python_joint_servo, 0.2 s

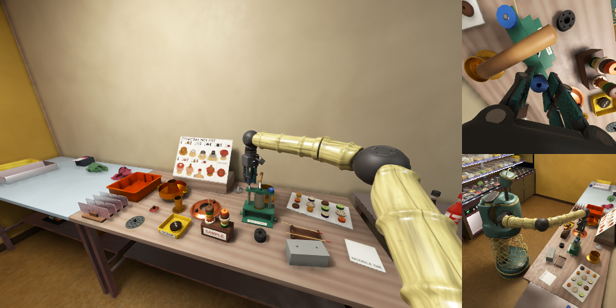R joints 113 30 69 74 -69 -88 -166, 896 -175 1042, 0 -1 -100, -43 90 -1, 27. Torso joints 561. Base. Camera 144 -8 1452, 94 -8 -32, -8 -100 0
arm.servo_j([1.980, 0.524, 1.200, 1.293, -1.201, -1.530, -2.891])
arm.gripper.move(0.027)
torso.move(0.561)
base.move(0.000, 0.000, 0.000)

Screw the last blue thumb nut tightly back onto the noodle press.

arm.servo_j([1.960, 0.529, 1.212, 1.300, -1.220, -1.522, -2.883])
arm.gripper.move(0.021)
